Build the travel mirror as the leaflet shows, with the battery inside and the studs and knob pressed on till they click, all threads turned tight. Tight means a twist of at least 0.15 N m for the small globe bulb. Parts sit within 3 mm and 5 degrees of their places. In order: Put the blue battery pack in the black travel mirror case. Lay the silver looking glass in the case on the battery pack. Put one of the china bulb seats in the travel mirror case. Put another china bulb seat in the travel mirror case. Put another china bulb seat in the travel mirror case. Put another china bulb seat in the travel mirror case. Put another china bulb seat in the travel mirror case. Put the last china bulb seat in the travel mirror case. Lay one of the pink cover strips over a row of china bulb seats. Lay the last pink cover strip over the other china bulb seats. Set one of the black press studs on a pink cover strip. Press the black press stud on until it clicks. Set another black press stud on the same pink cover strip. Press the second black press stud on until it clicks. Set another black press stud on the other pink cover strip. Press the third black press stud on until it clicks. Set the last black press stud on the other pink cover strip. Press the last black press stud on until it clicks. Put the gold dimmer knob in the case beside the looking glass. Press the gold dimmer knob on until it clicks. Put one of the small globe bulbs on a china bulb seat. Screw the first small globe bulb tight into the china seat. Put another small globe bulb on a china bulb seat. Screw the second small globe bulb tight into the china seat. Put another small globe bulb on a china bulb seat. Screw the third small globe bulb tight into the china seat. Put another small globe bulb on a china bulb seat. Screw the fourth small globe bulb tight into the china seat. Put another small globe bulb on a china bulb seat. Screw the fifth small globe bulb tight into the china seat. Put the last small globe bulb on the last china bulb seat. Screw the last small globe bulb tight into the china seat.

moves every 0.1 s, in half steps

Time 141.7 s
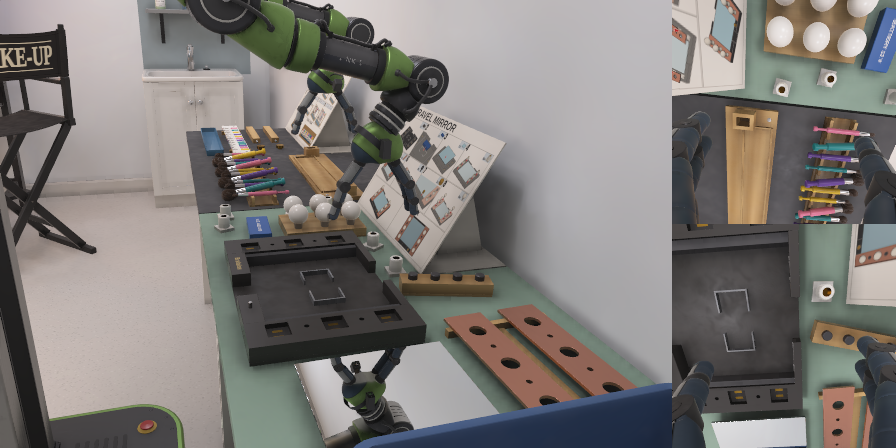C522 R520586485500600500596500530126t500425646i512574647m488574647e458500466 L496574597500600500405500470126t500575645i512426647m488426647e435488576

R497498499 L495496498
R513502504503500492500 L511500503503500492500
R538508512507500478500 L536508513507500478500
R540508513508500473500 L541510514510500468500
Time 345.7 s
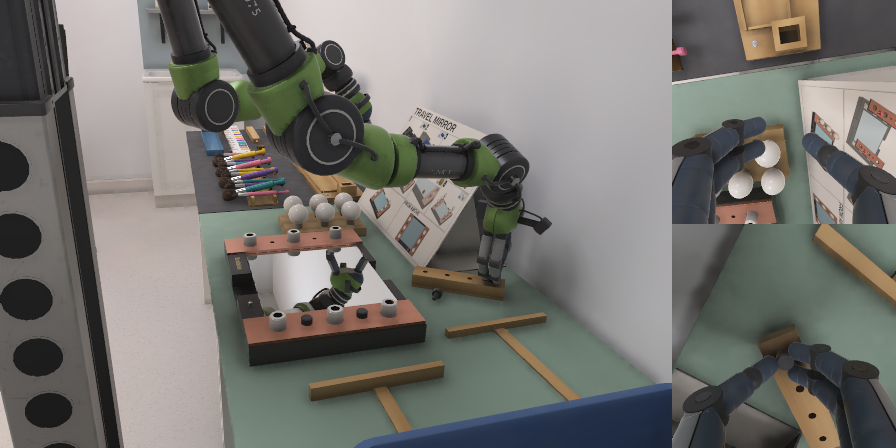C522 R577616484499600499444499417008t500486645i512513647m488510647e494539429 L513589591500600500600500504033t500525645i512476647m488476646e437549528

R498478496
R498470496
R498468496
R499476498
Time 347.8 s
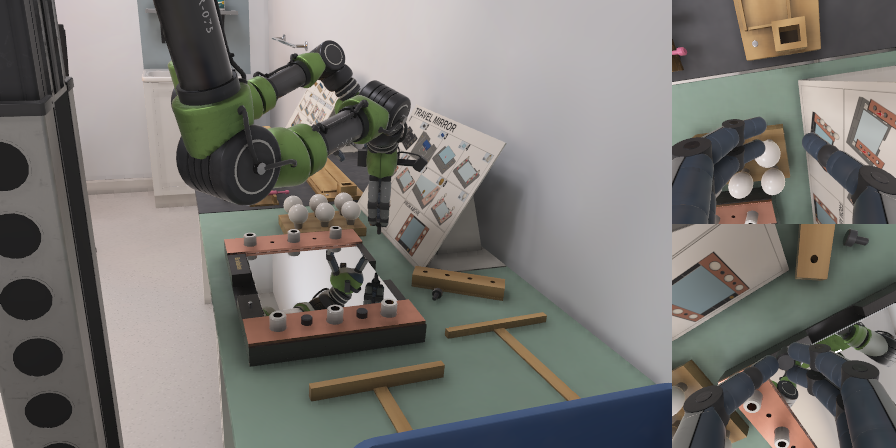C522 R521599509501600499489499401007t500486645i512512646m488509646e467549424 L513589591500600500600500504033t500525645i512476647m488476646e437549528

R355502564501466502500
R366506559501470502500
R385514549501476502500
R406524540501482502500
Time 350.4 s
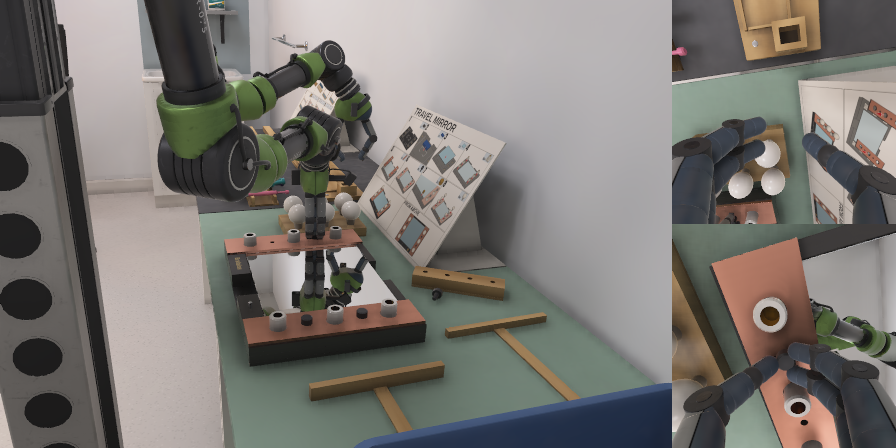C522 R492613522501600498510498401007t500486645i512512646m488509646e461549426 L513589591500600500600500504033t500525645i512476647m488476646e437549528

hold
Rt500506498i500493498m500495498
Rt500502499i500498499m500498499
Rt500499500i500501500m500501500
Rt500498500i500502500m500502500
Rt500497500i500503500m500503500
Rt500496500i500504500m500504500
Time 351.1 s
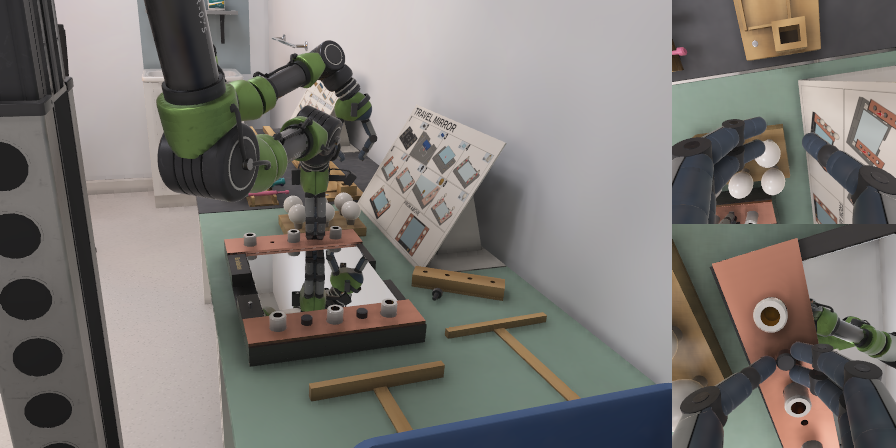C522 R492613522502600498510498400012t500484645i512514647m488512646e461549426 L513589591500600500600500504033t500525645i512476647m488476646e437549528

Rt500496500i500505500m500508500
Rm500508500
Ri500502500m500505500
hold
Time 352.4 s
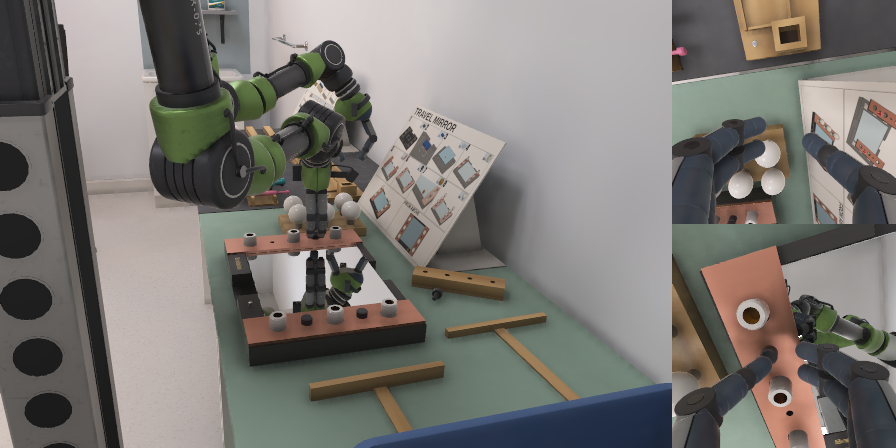C522 R493609517500600500510500400022t500480645i512519647m488520646e460550421 L513589591500600500600500504033t500525645i512476647m488476646e437549528

R501516493
R499518498
R498516496t500499501
hold
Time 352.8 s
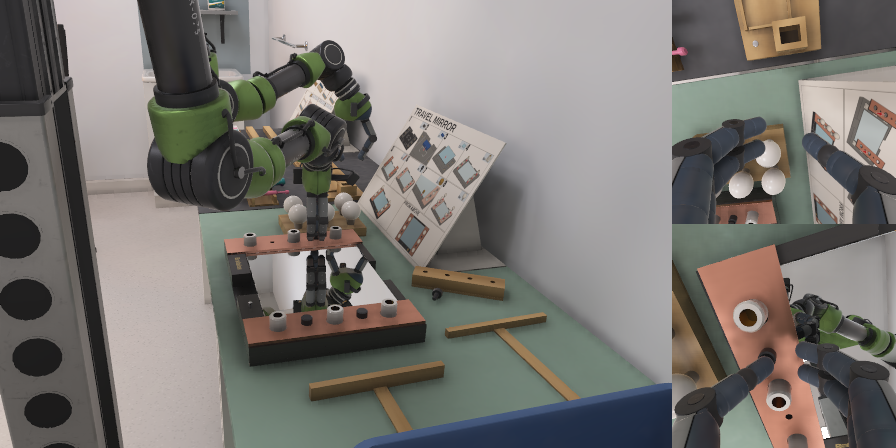C522 R493611518500600501510501400020t500482644i512519647m488520646e460550421 L512589591500600500600500504033t500525645i512476647m488476646e437549528

Rt500497502
Rt500496502
Rt500495502
Rt500495503
R499504494t500492503i500502500m500501500
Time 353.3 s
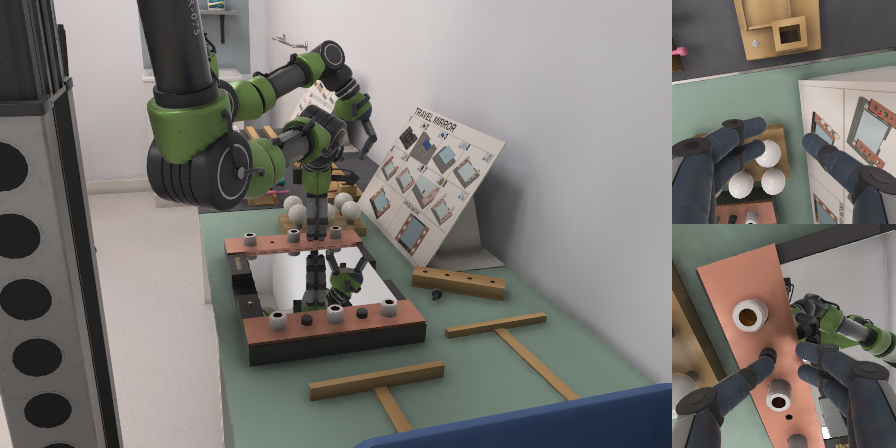C522 R493611517500600502510502400020t500482644i512519647m488520646e460550420 L512589591500600500600500504033t500525645i512476647m488476646e437549528

R499488494t500491503
R504474491496494493500t500490502
R515462485498482479500m500501500
R525462478498464462500t500501499
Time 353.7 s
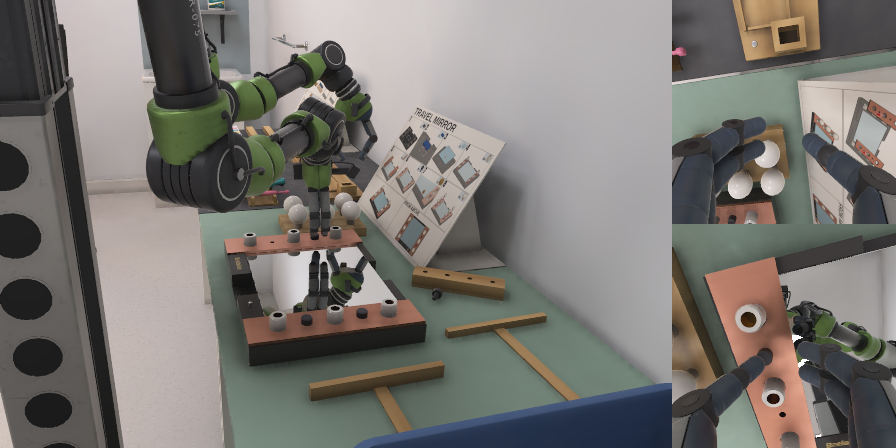C522 R495607516506600500516499401031t500473647i512521647m488521646e459551420 L513589591500600500600500504033t500525645i512476647m488476646e437549528

R532472470495448448500t500504499
R535482468491436439500
R537490467487430437500t500503499
R538492469485428436500
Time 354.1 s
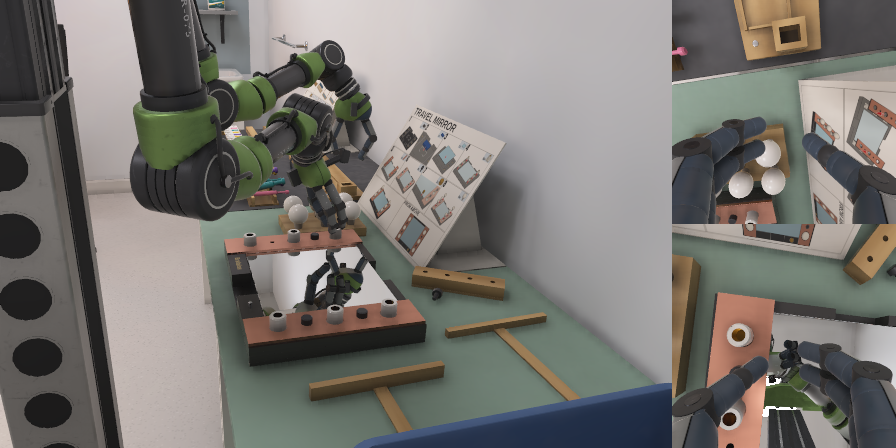C522 R502604511539592504548483414026t500477646i512521647m488521647e456551414 L513589591500600500600500504033t500525645i512476647m488476646e437549528

R535494468481426438500
R533496469479426439500
R533496469476426441500
R533498469474426441500
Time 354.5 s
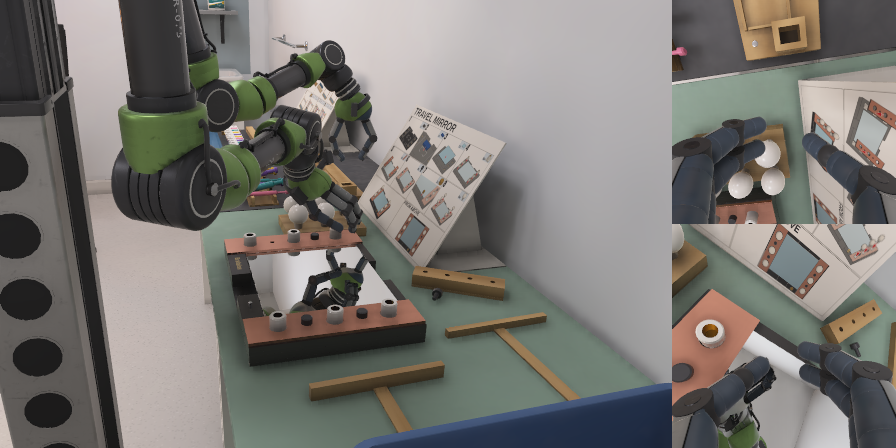C522 R508603506565574517568453444026t500478645i512521647m488521647e454552407 L513589591500600500600500504033t500525645i512476647m488476646e437549528

R534498471470424443500
R534498471467424445500
R536500470463424447500
R536500470462426450500
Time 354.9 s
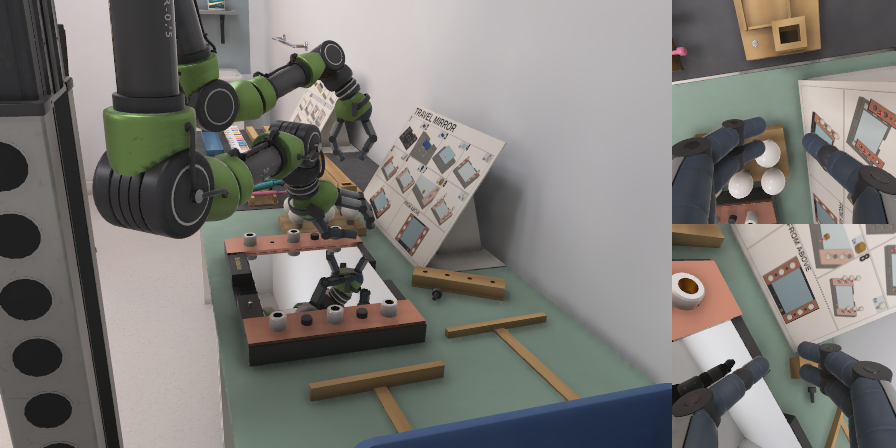C522 R515602502574556537564424487026t500478645i512521647m488521647e451551401 L513589591500600500600500504033t500525645i512476647m488476646e437549528

R538500469459426452500
R538498469455426453500
R537500467453424457500
R540500468452424460500
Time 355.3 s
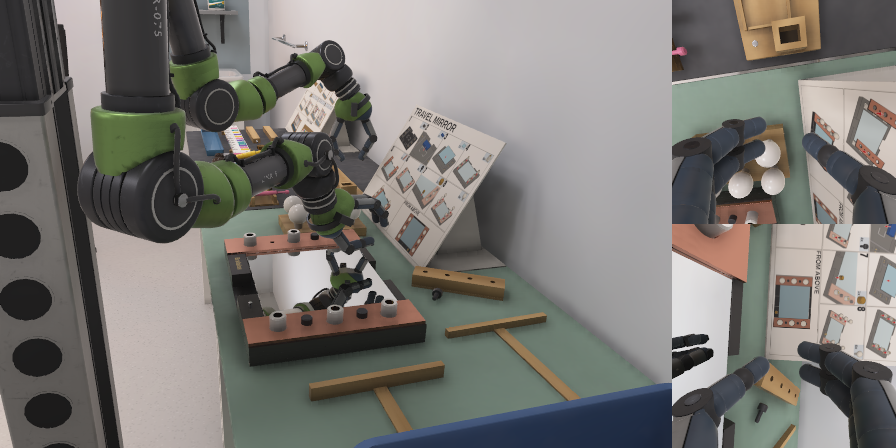C522 R522602497567549556537413532026t500478645i512521647m488521647e448551397 L513589591500600500600500504033t500525645i512476647m488476646e437549528

R540502468448426462500
R542502469446426465500
R542500469443428469500
R543500471442428472500
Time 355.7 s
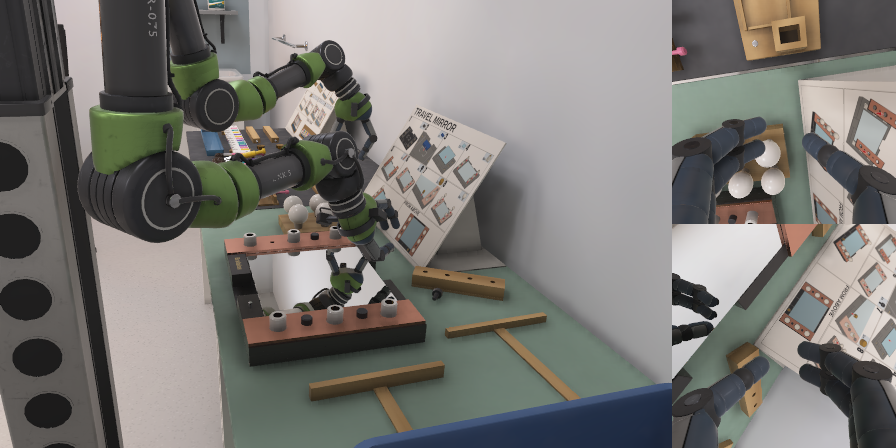C522 R529602492551556565498425566026t500478645i512521647m488521647e448551399 L513589591500600500600500504033t500525645i512476647m488476646e437549528

R543502471440428475500
R543504471437428479500
R543504471434428482500
R544504472432430486500
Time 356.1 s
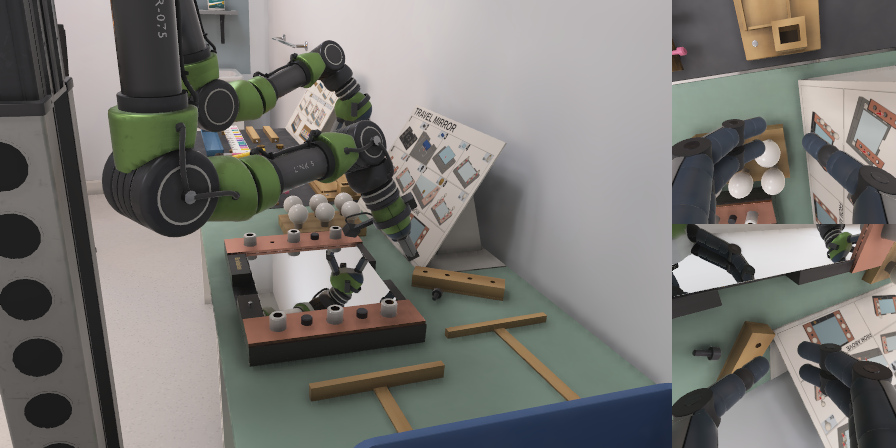C522 R536603488531574559458455579026t500478645i512521647m488521647e451552404 L513589591500600500600500504033t500525645i512476647m488476646e437549528

R547504473432430491500
R547506473430432496500
R548508470428434500500
R548510470427436507500
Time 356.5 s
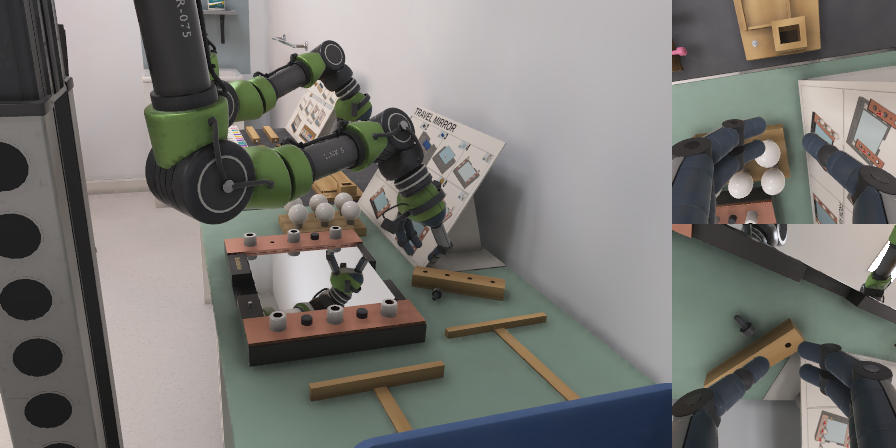C522 R544605483514593533427487567026t500478645i512521647m488521647e461551414 L513589591500600500600500504033t500525645i512476647m488476646e437549528

R549516472425438512500
R543522475436450515500
R535528480455466512500
R523526483475484509500
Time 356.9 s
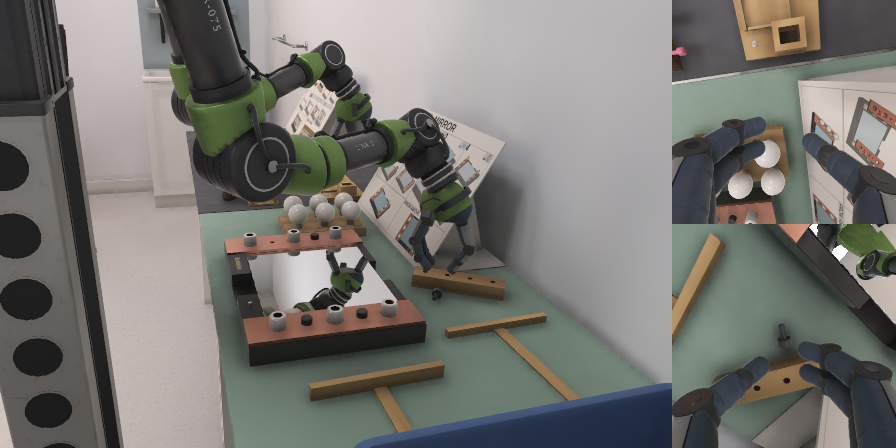C522 R551610478501600501411500547026t500478645i512521647m488521647e472548425 L513589591500600500600500504033t500525645i512476647m488476646e437549528

hold
hold
R498500496
hold
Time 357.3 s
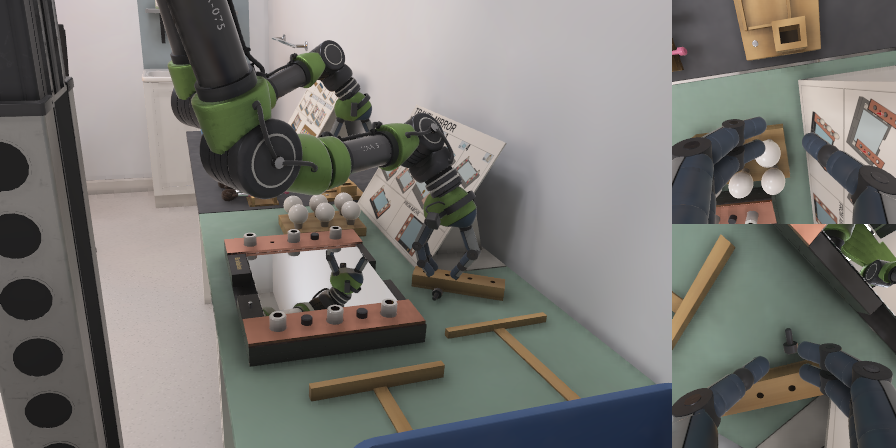C522 R552611477500600499411501545026t500478645i512521647m488521647e474547426 L513589591500600500600500504033t500525645i512476647m488476646e437549528

hold
R497516506500494500500
R494532510502488499500
R494546510503486501500
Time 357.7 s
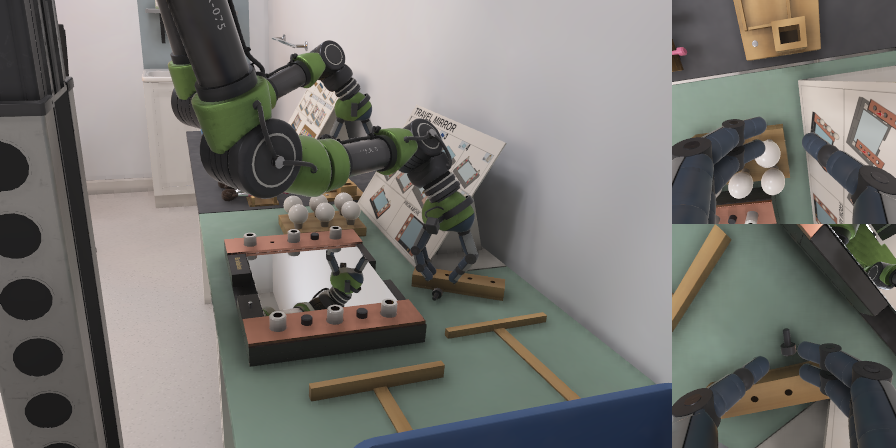C522 R551615479500600499409501542026t500478645i512521647m488521647e474547427 L513589591500600500600500504033t500525645i512476647m488476646e437549528

R495550507503490501500
R496546502
R498536501
R499520498502498499500
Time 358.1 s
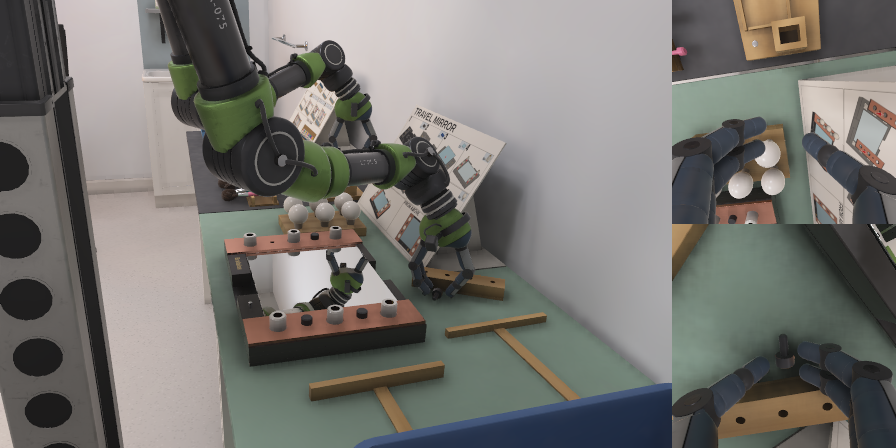C522 R551622479500600500408500539026t500478645i512521647m488521647e475547427 L513589591500600500600500504033t500525645i512476647m488476646e437549528

hold
hold
hold
Rt500503500i500496500m500496500
Rt500504500i500495500m500495500
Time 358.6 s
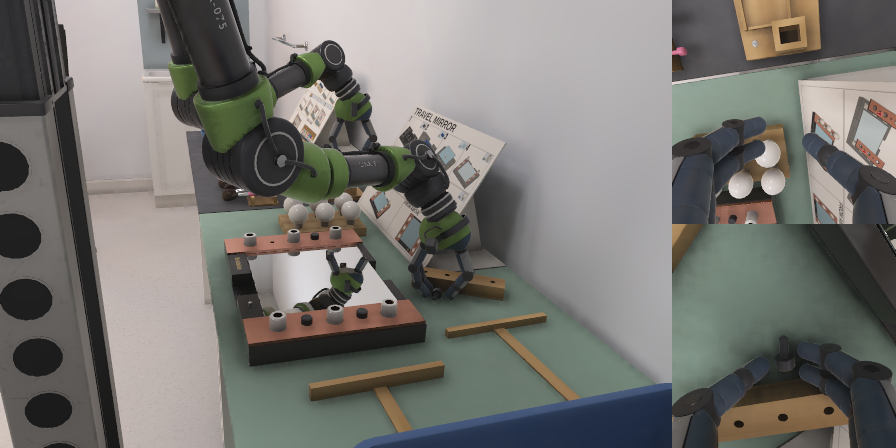C522 R551623479500600500408500538025t500478645i512520647m488520646e475547427 L513589591500600500600500504033t500525645i512476647m488476646e437549528

R499500498t500504500i500495500
Rt500504500i500495500m500495500
Rt500504500i500495500m500495500
Rt500504500i500495500m500495500
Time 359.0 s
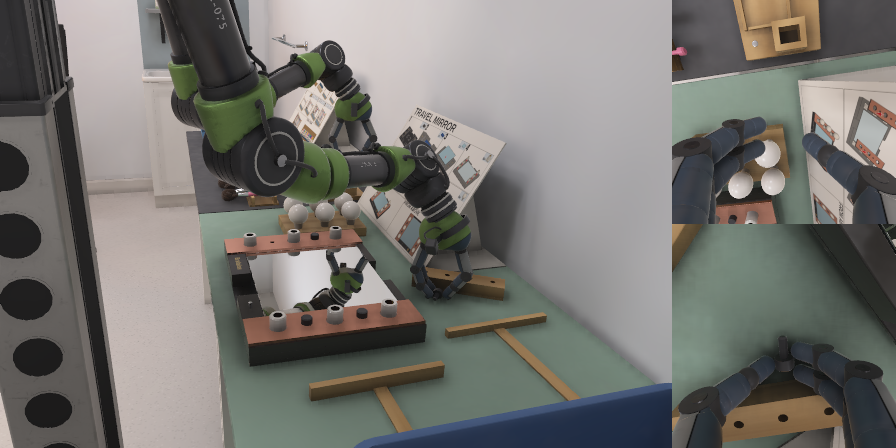C522 R551623479500600500408500538014t500483645i512514647m488515647e475547427 L513589591500600500600500504033t500525645i512476647m488476646e437549528

Rt500504500i500495500m500495500
Rt500499500i500500499m500495500
Ri500500499m500495500
Rm500494500
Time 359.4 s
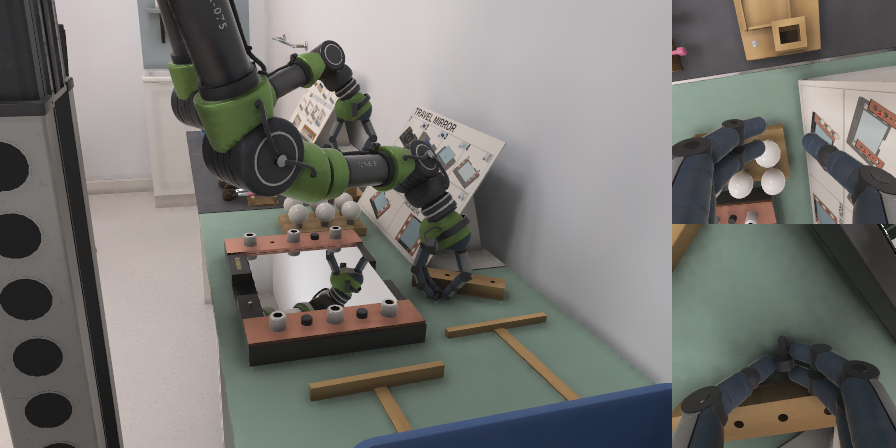C522 R551623479500600500408500538011t500483646i512514647m488510647e475547427 L513589591500600500600500504033t500525645i512476647m488476646e437549528

Rm500494500
Rt500504499i500497499m500499499
Rt500508497i500494498m500499498
hold
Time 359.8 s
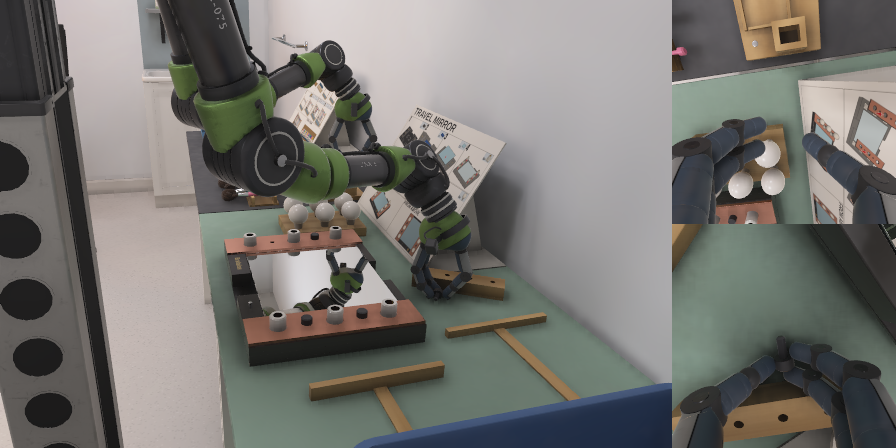C522 R551623479500600500408500538008t500485645i512513646m488506646e475547427 L513589591500600500600500504033t500525645i512476647m488476646e437549528

Rt500506498i500494498m500499499
Ri500493498
Rt500504499
hold
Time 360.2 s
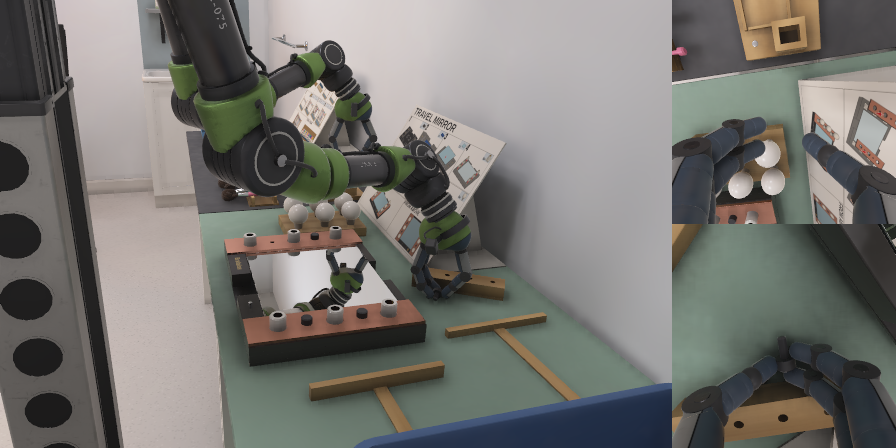C522 R551623479500600500408500538007t500486645i512513647m488506646e475547427 L513589591500600500600500504033t500525645i512476647m488476646e437549528

hold
R497488499
R498478496502502499500
R498460492508508498500
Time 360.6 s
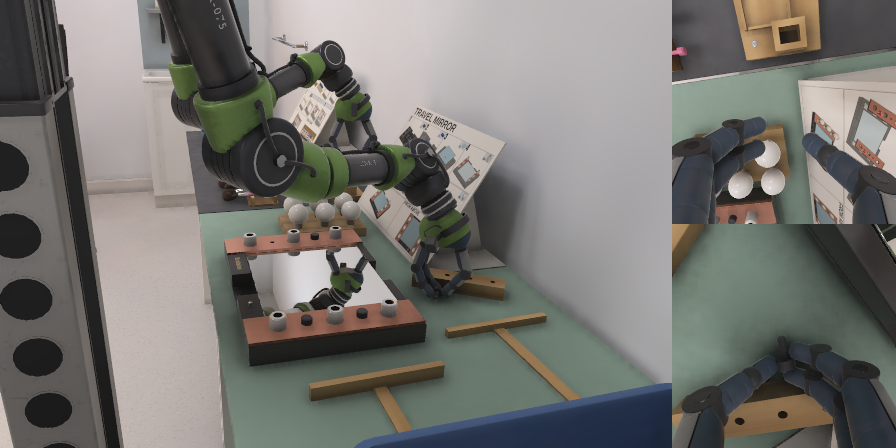C522 R551622479500600500408500539007t500486645i512513647m488506646e474547427 L513589591500600500600500504033t500525645i512476647m488476646e437549528

R500448482518520495500
R502450470533540494500
R504464455547560496500
R505478445554574499500t500505498i500492497
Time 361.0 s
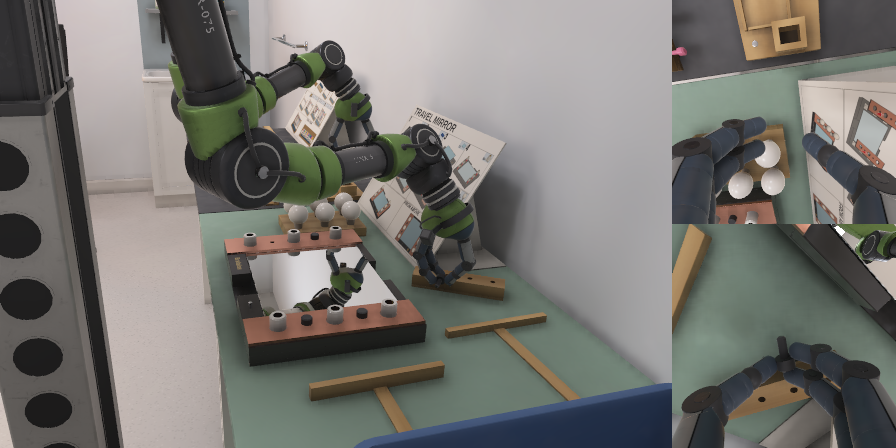C522 R551614476504599516417495555007t500486645i512513647m488506646e469549420 L513589591500600500600500504033t500525645i512476647m488476646e437549528

R506486443556580503500i500493497
R505492445552584504500
R504496448551584507500t500504499
R504498451548586509500t500505499i500492497
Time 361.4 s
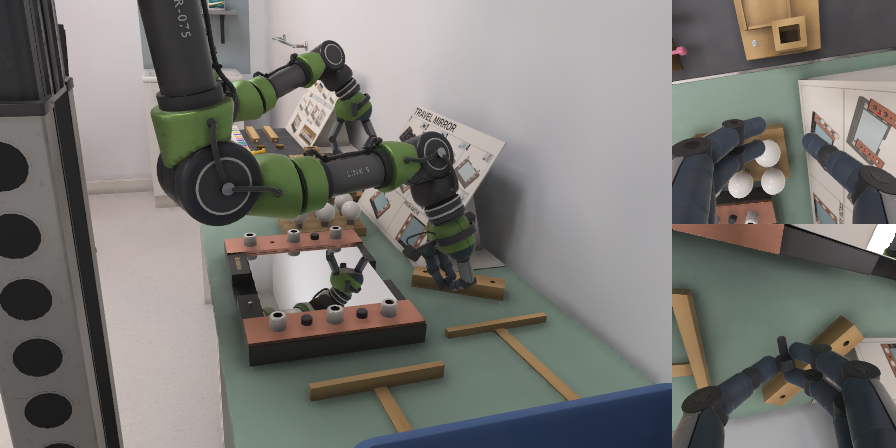C522 R553612467517589542452471583007t500486645i512513646m488506646e462551412 L513589591500600500600500504033t500525645i512476647m488476646e437549528

R502500452548586509500
R502500452544586511500t500506498
R503500453543586514500t500505498
R504500455541588514500t500506498
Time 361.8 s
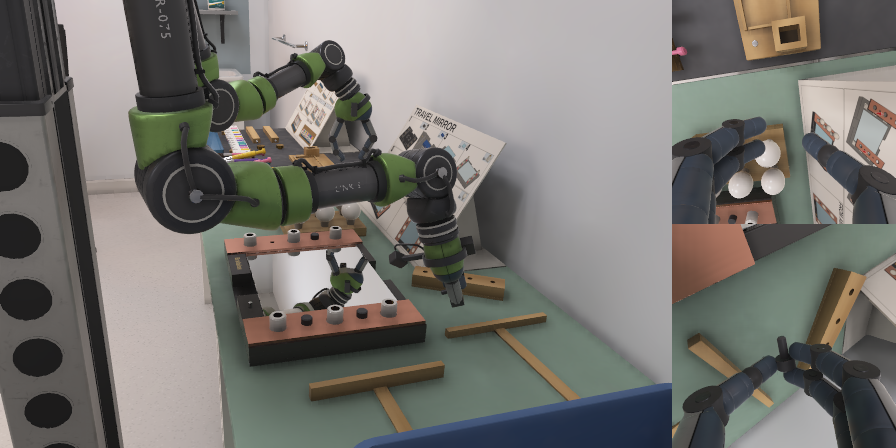C522 R554612460536578551498446584007t500486645i512513646m488506646e456552408 L513589591500600500600500504033t500525645i512476647m488476646e437549528

R502500456541588517500i500491497m500498500
R502500456541590517500t500507497
R502500456539590518500i500490496
R503500458536590522500
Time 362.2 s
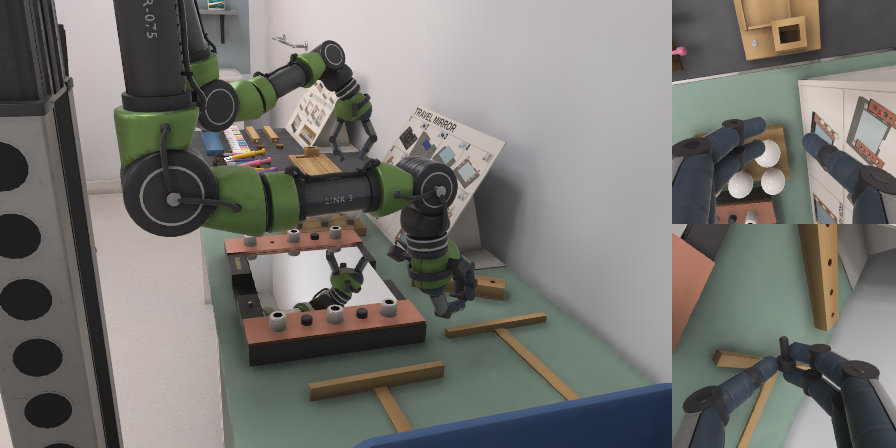C522 R555612452554571545543430557005t500487644i512512646m488506646e452552406 L513589591500600500600500504033t500525645i512476647m488476646e437549528

R505498457534588523500i500493498m500496498
R505498457534588525500
R505498457533588528500
R506498456532590531500
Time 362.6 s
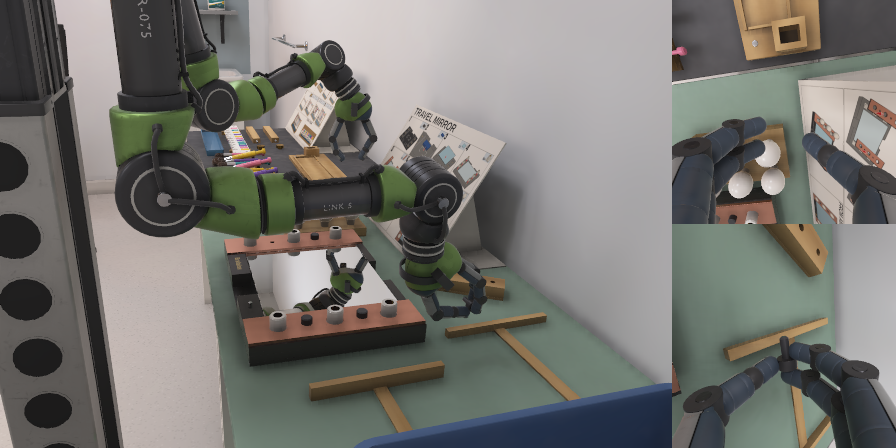C522 R556612445564572528572432512004t500487644i512513647m488504645e451552406 L513589591500600500600500504033t500525645i512476647m488476646e437549528

R506498456530588532500
R507500453529588534500i500491497m500499500
R507500453528586537500
R509502452526586541500
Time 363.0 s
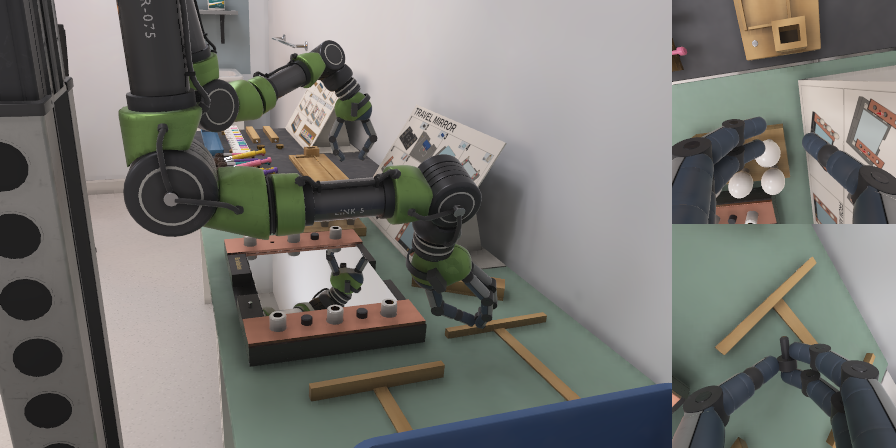C522 R558612437558581509577450461004t500487644i512513647m488504645e455552407 L513589591500600500600500504033t500525645i512476647m488476646e437549528

R511506451523584544500
R513512451523584549500
R512516449521580552500t500503499i500493497m500501500
R513524451519576558500
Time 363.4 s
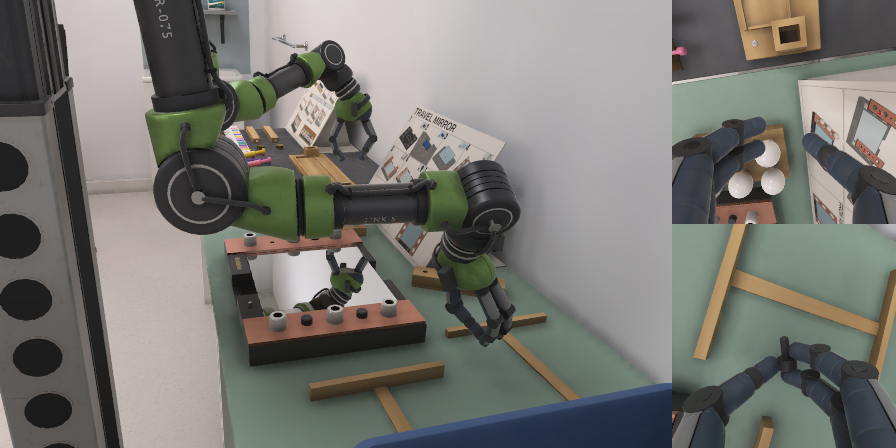C522 R559614428534594498557477421004t500487644i512513647m488504645e465551407 L513589591500600500600500504033t500525645i512476647m488476646e437549528

R511532456516570561500
R509538466513550550500t500504499
R504540478507530535500
R501528488
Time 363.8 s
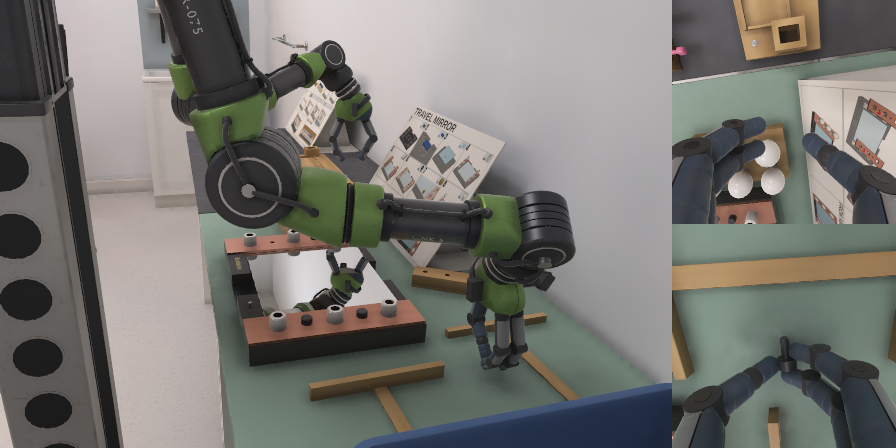C522 R561621422503600499532498405004t500487644i512513647m488504645e479548406 L513589591500600500600500504033t500525645i512476647m488476646e437549528

R499514494501504506500
hold
R497500499500500500500
hold
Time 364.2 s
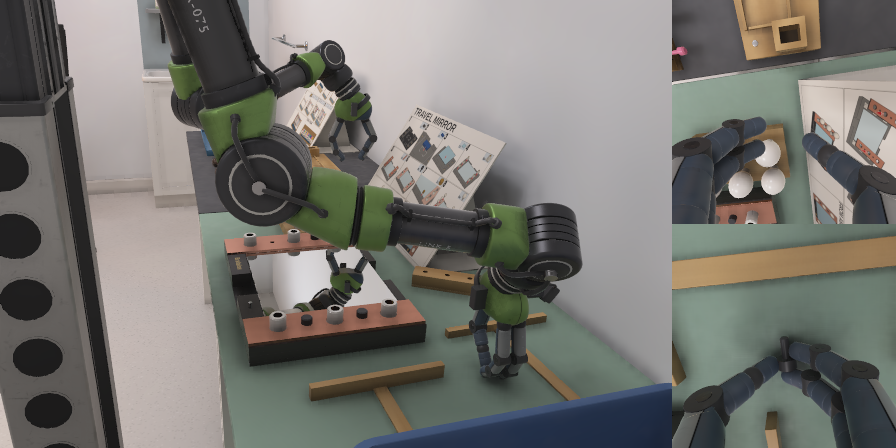C522 R560623421500600500530500405004t500487644i512513647m488504645e481547406 L513589591500600500600500504033t500525645i512476647m488476646e437549528

hold
R500498500t500502499i500496498
Rt500500499i500499500
Rt500498500i500501500m500502500
Rt500497500i500503500m500503500
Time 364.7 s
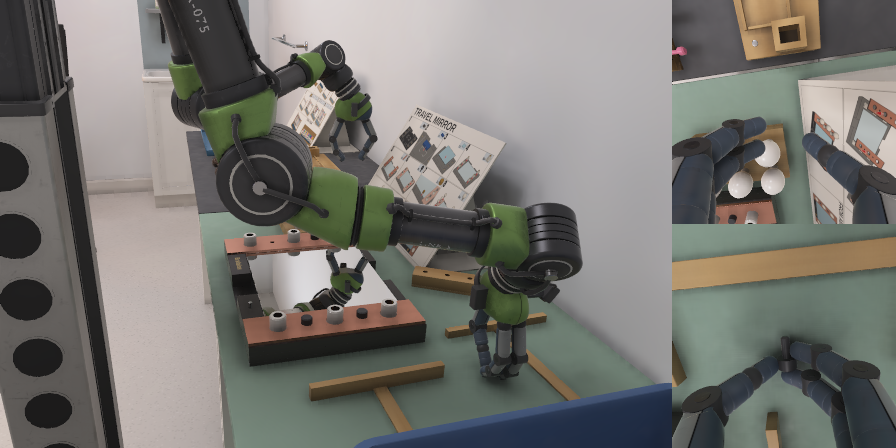C522 R561623422500600499530499405006t500486644i512514647m488504645e481547406 L513589591500600500600500504033t500525645i512476647m488476646e437549528

Rt500496500i500504499m500505500
Rt500492500i500508499m500515501
Rt500494501i500508500m500519502
Rt500495501i500507500m500520502
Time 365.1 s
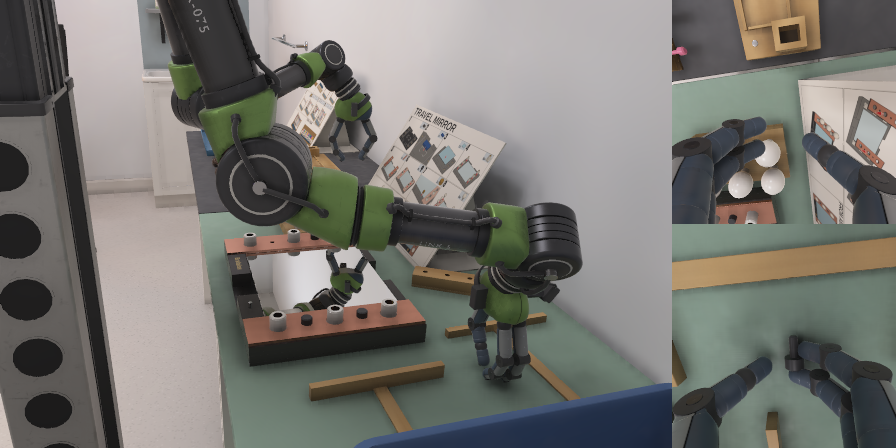C522 R561623422500600499530499405022t500479644i512523647m488514645e481547406 L513589591500600500600500504033t500525645i512476647m488476646e437549528

Rm500517501
Rm500513501
R497492499i500497499
R497482499i500495499m500505501
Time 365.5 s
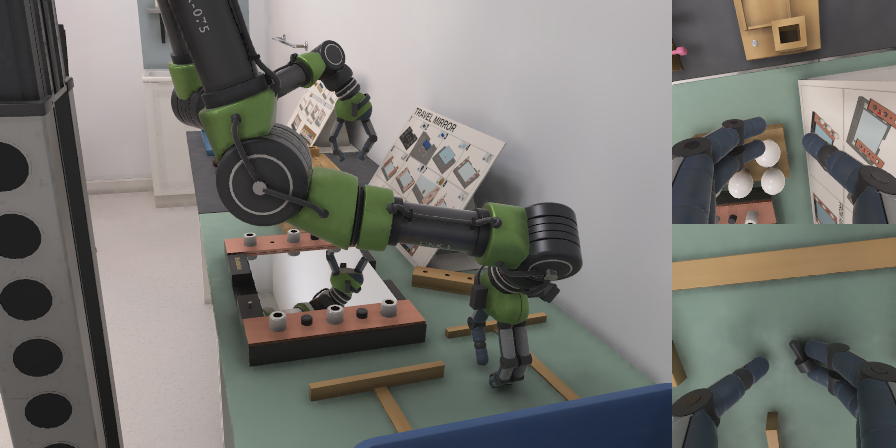C522 R560622422500600499530499405034t500477645i512527647m488530646e481547406 L513589591500600500600500504033t500525645i512476647m488476646e437549528

R497468499501500497500i500496499m500500501
R497456499503500492500i500497500m500493500
R496456497509500475500m500491500
R494466497518498452500
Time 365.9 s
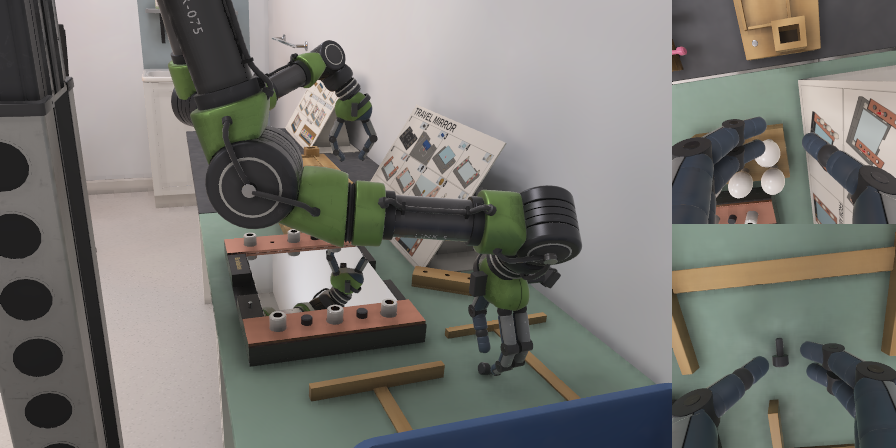C522 R561616422505600501530499405030t500477645i512523646m488526647e477549406 L513589591500600500600500504033t500525645i512476647m488476646e437549528

R491478496526498432500
R488484495526496421500
R488488495529496417500
R490490494528496415500
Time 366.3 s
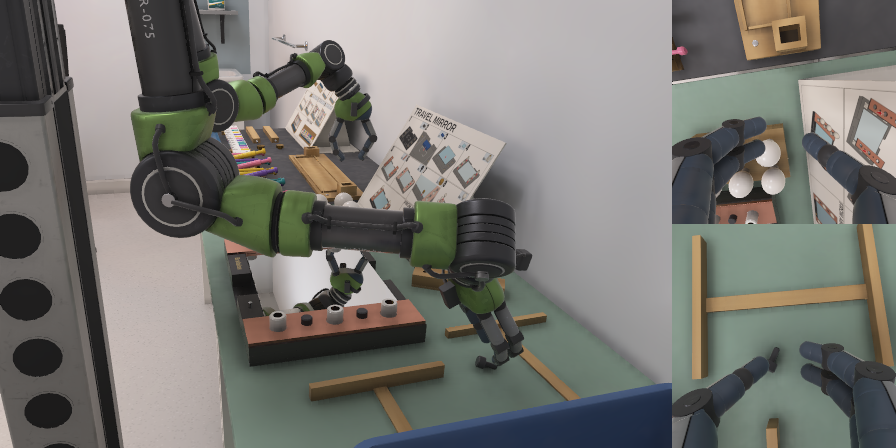C522 R560613421540591514532501405028t500477645i512523646m488522647e456552406 L513589591500600500600500504033t500525645i512476647m488476646e437549528

R493492495528498415500
R493492495528498415500
R494498492523500432500
R495512491514500454500
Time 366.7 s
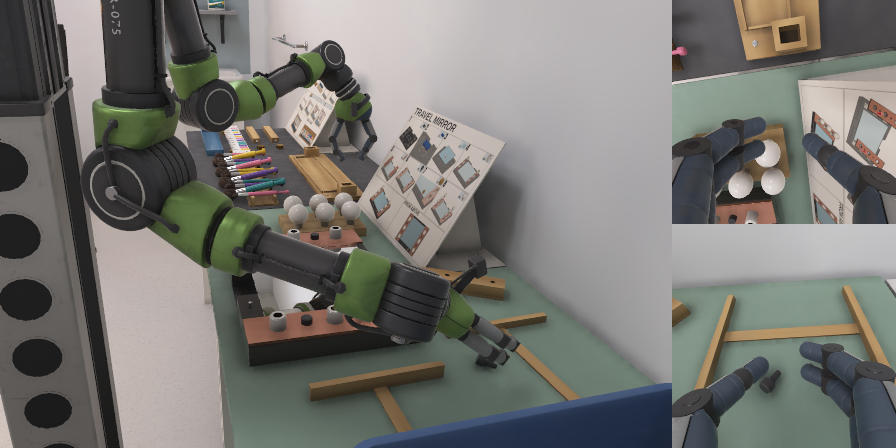C522 R560611421579554529534501406028t500477645i512522646m488522647e444551409 L513589591500600500600500504033t500525645i512476647m488476646e437549528

R496518493
R498516496
hold
hold
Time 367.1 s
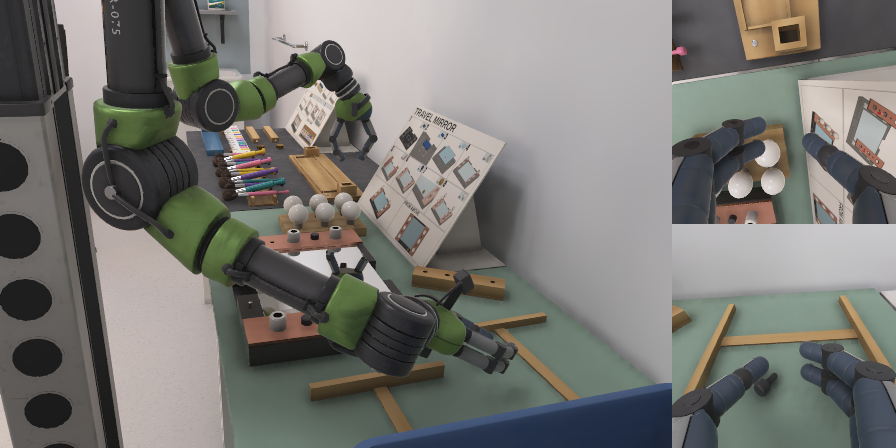C522 R560613420584545531534500406028t500477645i512522646m488522647e444551409 L513589591500600500600500504033t500525645i512476647m488476646e437549528

hold
R496500509499514503500
R494502519499526507500
R492504524500536509500
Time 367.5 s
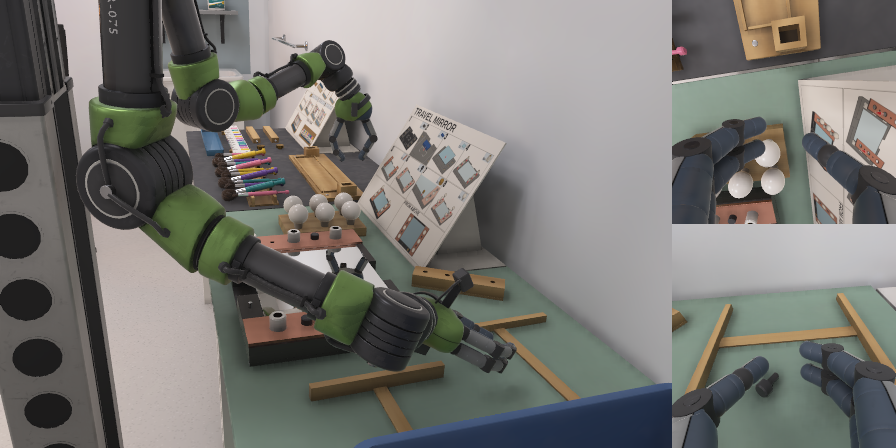C522 R560614422585547525528500404028t500477645i512522646m488522647e442551409 L513589591500600500600500504033t500525645i512476647m488476646e437549528

R491504523500540509500
R492504520497542508500
R492502520497542508500
R491504521498540510500
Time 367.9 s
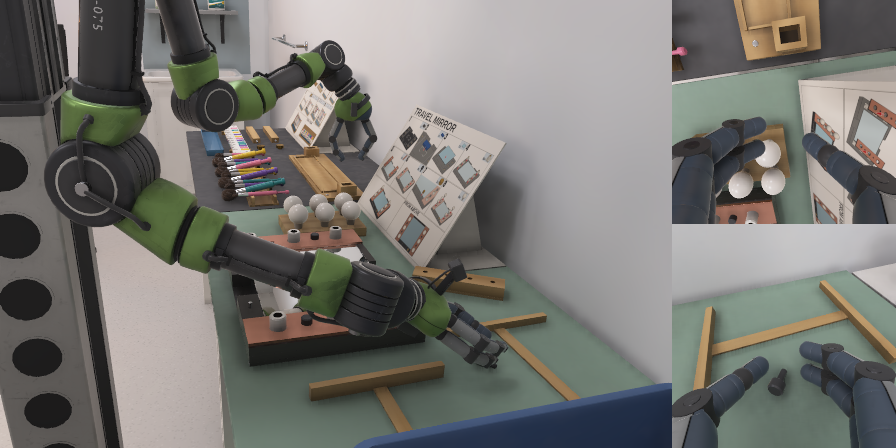C522 R559615425585552504505500400028t500477645i512522646m488522647e434550407 L513589591500600500600500504033t500525645i512476647m488476646e437549528

R491502521499538507500
R494500514500526504500
R497498508
hold
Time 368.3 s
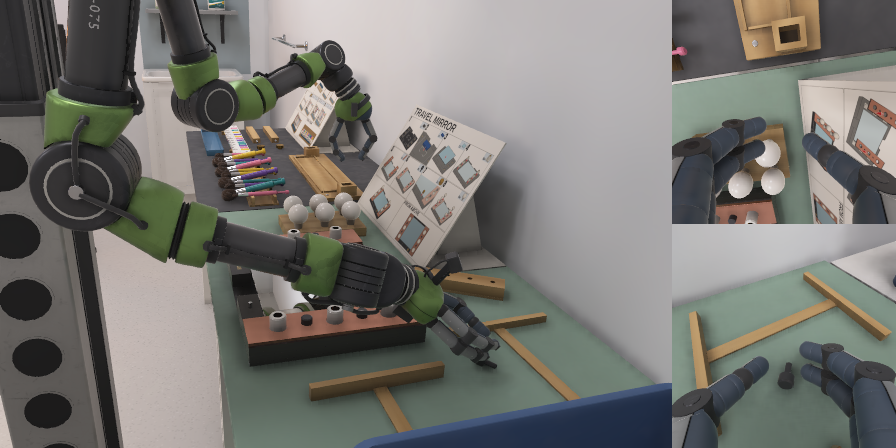C522 R558615428583555489487500401028t500477645i512522646m488522647e432549403 L513589591500600500600500504033t500525645i512476647m488476646e437549528

hold
hold
R498512496
R498526496501502497500
